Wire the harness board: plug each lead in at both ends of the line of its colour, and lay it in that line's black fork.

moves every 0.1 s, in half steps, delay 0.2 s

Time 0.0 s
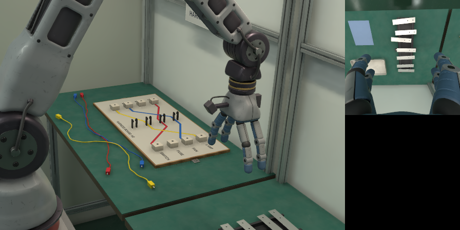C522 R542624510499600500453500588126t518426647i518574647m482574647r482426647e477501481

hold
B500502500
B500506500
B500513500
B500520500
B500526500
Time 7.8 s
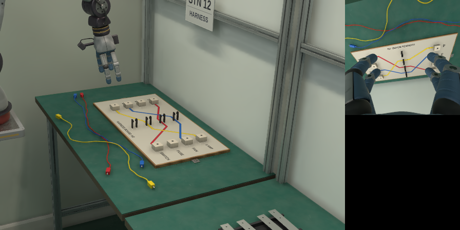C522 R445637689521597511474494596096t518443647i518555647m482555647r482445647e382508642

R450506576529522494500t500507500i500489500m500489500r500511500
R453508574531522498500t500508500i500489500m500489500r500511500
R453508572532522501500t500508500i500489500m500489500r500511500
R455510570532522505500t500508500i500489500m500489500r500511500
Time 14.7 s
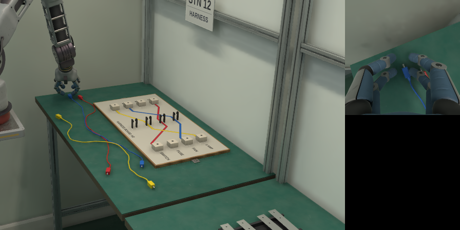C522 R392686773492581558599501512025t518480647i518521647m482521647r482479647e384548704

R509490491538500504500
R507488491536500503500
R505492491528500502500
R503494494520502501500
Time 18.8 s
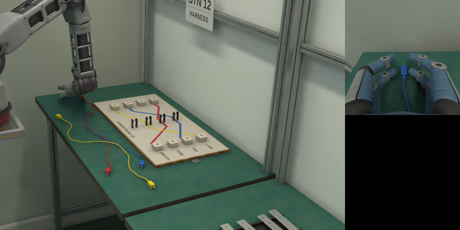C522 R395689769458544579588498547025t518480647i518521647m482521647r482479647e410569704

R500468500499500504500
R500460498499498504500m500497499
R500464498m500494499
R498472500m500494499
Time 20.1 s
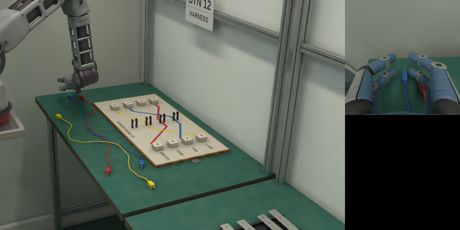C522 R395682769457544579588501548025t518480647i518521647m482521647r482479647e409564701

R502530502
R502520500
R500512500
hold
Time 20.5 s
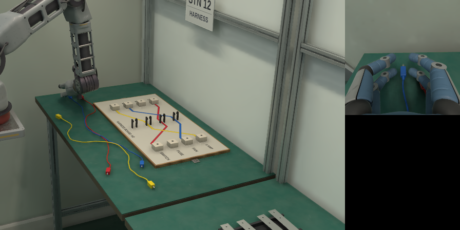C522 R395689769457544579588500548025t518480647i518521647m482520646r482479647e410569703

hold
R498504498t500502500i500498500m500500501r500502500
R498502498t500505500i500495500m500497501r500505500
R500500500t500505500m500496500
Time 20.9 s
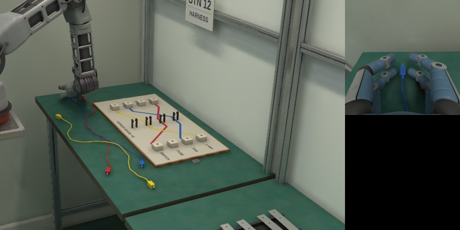C522 R395689769457544579588499548025t518480647i518521647m482519646r482479647e410569703

Rt500505500i500495500m500495500r500505500
Rt500505500i500495500m500495500r500505500
Rt500505500i500495500m500495500r500505500
Rt500505500i500495500m500495500r500505500
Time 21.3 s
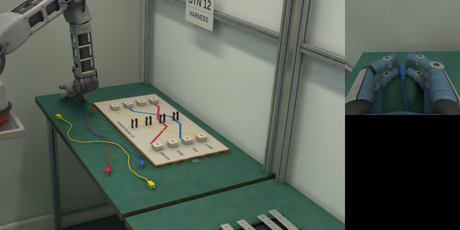C522 R395689769457544579588499548014t518486647i518515647m482515646r482485647e410569703

Rt500505500i500495500m500501500r500500499
Rt500505500i500495500r500500499
Rt500505500i500495500m500501499
Rt500501499i500499499m500498499r500502499
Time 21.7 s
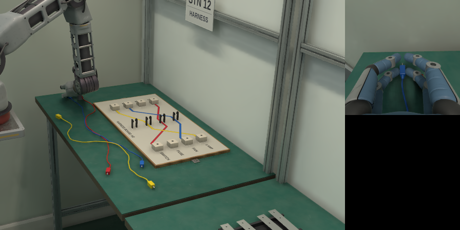C522 R395689769457544579588500548000t518493647i518509647m482514647r482486647e410569703

Rt500506497i500491495m500489496r500511496
Rt500513492i500479488m500477490r500522490
Rt500521487i500470481m500467481r500532482
Rt500514493i500479489m500477489r500523489
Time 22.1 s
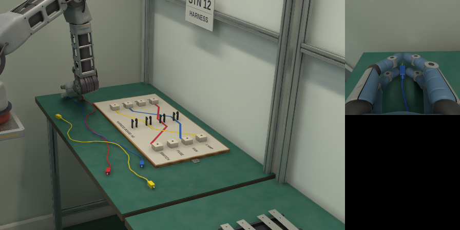C522 R395689769457544579588500548000t518495646i518507646m482513646r482487646e410569703

Rt500506497i500490495m500487495r500513495
Rt500499500i500499500m500496499r500504499
Rt500498500i500500499
R500494500t500497500i500502500m500496499r500504499
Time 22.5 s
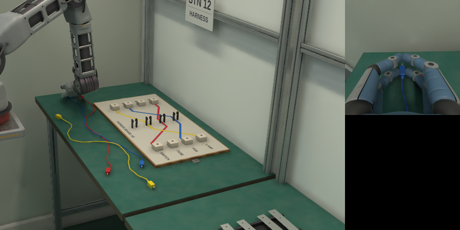C522 R395689769457544579588500548000t518494646i518506645m482512646r482487646e410569703

R500486500499500496500t500496500i500504501m500497500r500504500
R502478500497500492500t500496501i500505502
R506470499494500485500i500503502
R510464498491500478500i500501501m500496499r500505499
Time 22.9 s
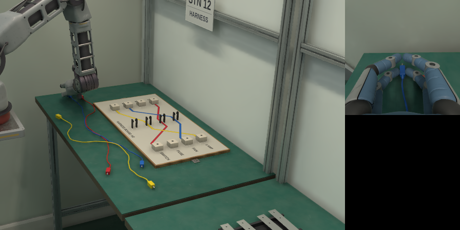C522 R396685769459547578588497548005t518489646i518511647m482513648r482486648e409566702

R515462496490500472500m500495499r500506499
R519464493487502468500m500494498r500506498
R524464491485502465500t500501500r500507498
R526468490485502465500m500493497
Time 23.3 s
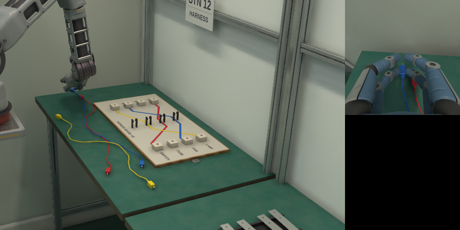C522 R399679768469559574586485548006t518489647i518511647m482513648r482487648e403552698

R530472488483502465500i500499499m500492497r500507497
R534474489481502465500r500508497
R538478487481502467500m500492497
R541482486478502468500m500491496r500509496
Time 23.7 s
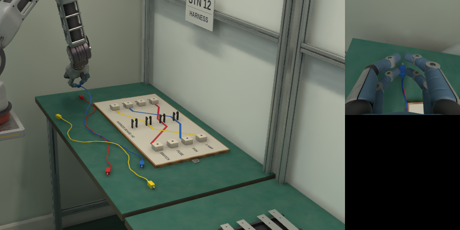C522 R407672764490575565580467551004t518490647i518510646m482513648r482487648e395540692

R542484486476502468500
R544486486476504470500m500490496r500510496
R540490488477504474500r500510496
R530494490484504484500m500489496
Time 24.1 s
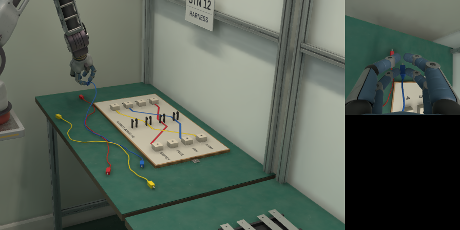C522 R416669761506585553574460555004t518490647i518510646m482513647r482487647e390534688

R519496493489502490500r500511496
R517498494489502490500m500488496r500511495
R519496497489502490500r500512495
R519496497491502491500m500487495
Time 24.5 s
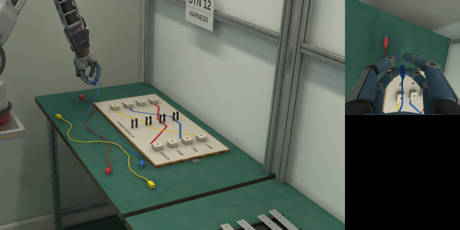C522 R422669759517589543570459558004t518490647i518510646m482513647r482488647e389533688

R525498494487502490500r500513495
R538500487478504487500
R551500485468506483500m500486494
R555500482464508485500r500514494
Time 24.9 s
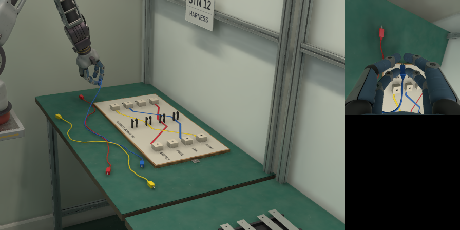C522 R429668756525592531568460561004t518490647i518510646m482512647r482488647e388533689

R559500482466510485500m500485494
R561504483466510487500r500515494
R561506483465512491500m500485494
R561510481464514495500m500484493
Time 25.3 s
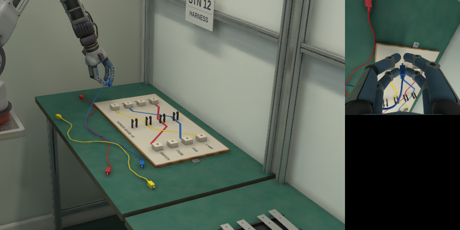C522 R442669751535593504569471566004t518490647i518510646m482512647r482488647e390538693

R559514480464514497500r500516493
R557518482465514501500
R551518483467514503500m500483493r500517493
R541516486471512506500
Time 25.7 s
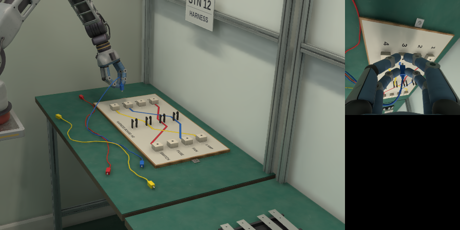C522 R453671747535591480575485564004t518490647i518510646m482512647r482488647e397550700

R528514490477510507500r500518492
R517510494485508506500m500482492
R508506497492504503500
Rr500519492
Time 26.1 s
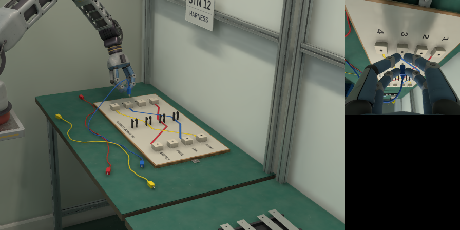C522 R459674744528588461581501559004t518490647i518510646m482512647r482488647e403562704

Rm500481492
hold
Rm500481491r500520491
R500502502
R495506505502500500500m500480491
R493514509504500501500
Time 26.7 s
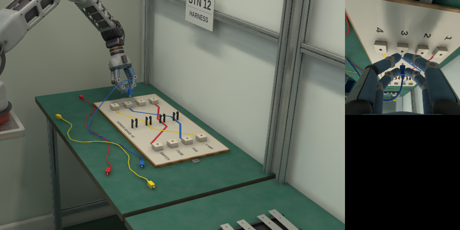C522 R459674744528588461581501559004t518490647i518510646m482512647r482488647e403563705

R490524511506500501500m500480490r500521490
R493528509506500503500
R495522505m500479490
R498516502r500522489
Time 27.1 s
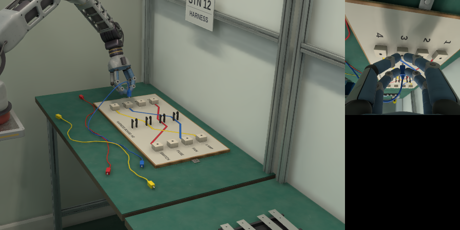C522 R458679746527589463581500559004t518490647i518510646m482512647r482488647e403565706

hold
Rm500479490
Rr500523489
Rm500478490
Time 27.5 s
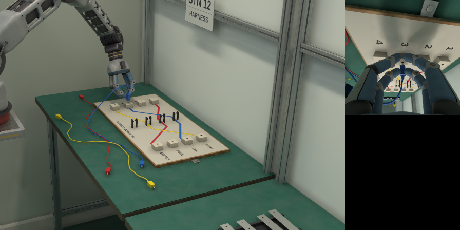C522 R457681747527589464581500559004t518490647i518510646m482512647r482488647e403566706

hold
R500504500m500478489
R500506500r500524488
R500508500m500477489
R502510500
R502512498m500477488
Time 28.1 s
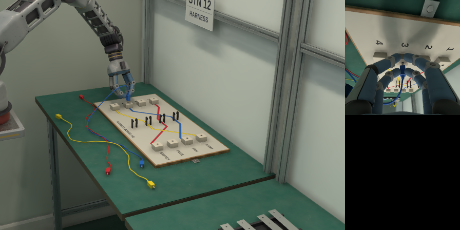C522 R457682747527589464581500559004t518490647i518510646m482512647r482488647e403566706

R503514496m500476488r500525488
R501518496
R503520494
R503524492r500525488
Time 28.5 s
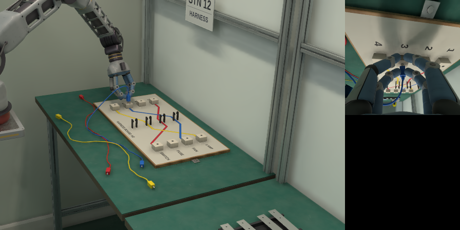C522 R457683747527589464581499559004t518490647i518510646m482511647r482489646e403567707

R503524492m500476488
R503526492m500475488
R503528490
R505528491
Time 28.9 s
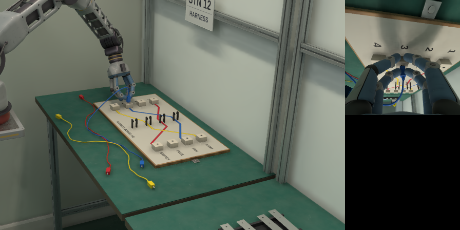C522 R458684747527589463581499559004t518490647i518510646m482512646r482489646e404569707

R505532491r500526489
R502500500500500500500m500475489
R500500500r500527489
hold
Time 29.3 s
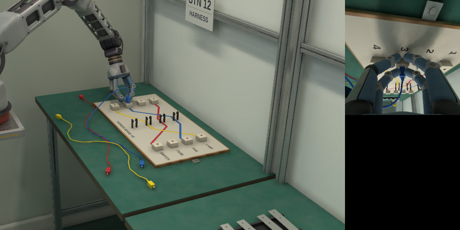C522 R458685747528589463581499559004t518490647i518510646m482511646r482488646e403569708

Rm500475488r500528487
hold
hold
R502500498
R502496498r500528486
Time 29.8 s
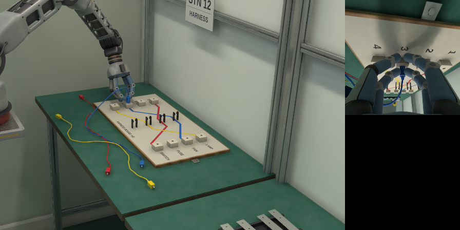C522 R457684747528589463581499559004t518490647i518510646m482511647r482488647e403569708

R502496498
Rm500474487r500528485
Rr500529485
hold
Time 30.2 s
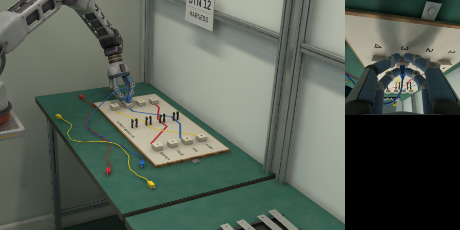C522 R457684747528589463581499559004t518490647i518510646m482511647r482489647e403568707

Rt500499500i500502500m500475487r500527485
R502500498t500495500i500505501m500479488r500524486
R502504498t500492500i500508501m500484489r500519487
Rt500490500i500510500m500489490r500514488
Rt500489500i500512500m500494492r500508491
Rt500490500i500511500m500499494r500504493
Rm500501496r500501495
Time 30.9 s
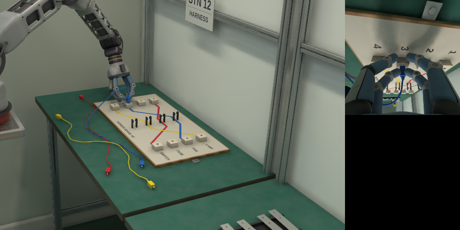C522 R458685746528589463581499559025t518479647i518520647m482512644r482488644e404569707

R500496502m500503498r500499497
R500496502m500506501r500496500
R497496504m500511505r500493503
R495490507m500512506r500489506
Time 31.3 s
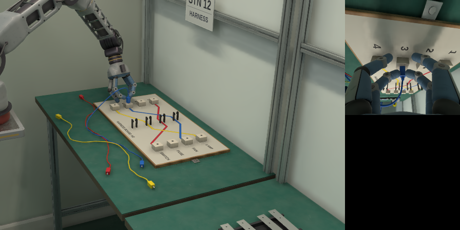C522 R458684747528589464581499559039t518472647i518527647m482514640r482487640e404568707

R490482511r500489506
R488474512500498502500m500505502r500491504
R486460512497492506500
R489450506495488509500
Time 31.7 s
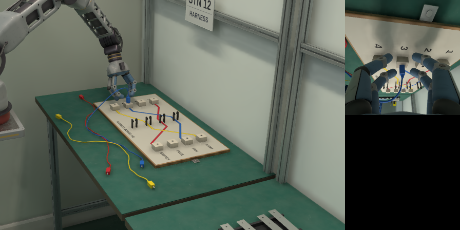C522 R456681748528589463580499559039t518472647i518528647m482526646r482476646e402567707

R493442491494482515500r500499500
R500440476493478519500
R502438460491474521500
R503446450489472523500
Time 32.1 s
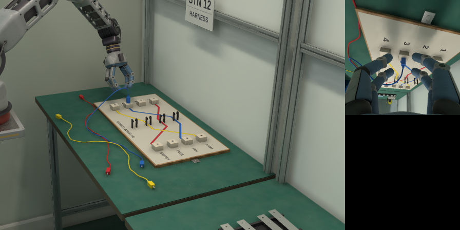C522 R454669747523590463571510569039t518472647i518528647m482527646r482472647e401559703

R509452441489472523500
R512460435491472523500
R510464431491472523500
R513468429489472523500
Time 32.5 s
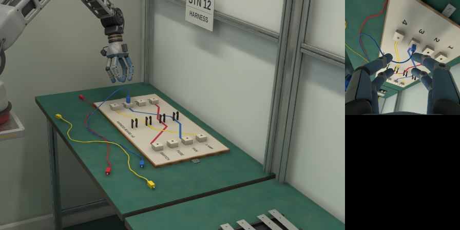C522 R455659737517591461555524580039t518472647i518528647m482527646r482472647e402548695

R513474427489472523500
R513478425491472523500
R513480423491472523500
R515484423489472523500
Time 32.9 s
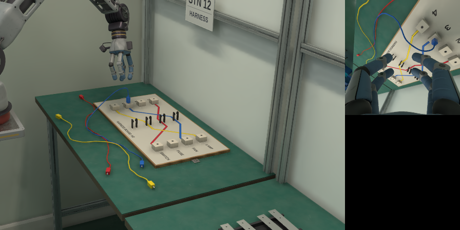C522 R457652719509590457528539588039t518472647i518528647m482527646r482472647e405540686

R515488423489472523500
R515488423489472523500
R517490424491470523500
R517492424491470523500
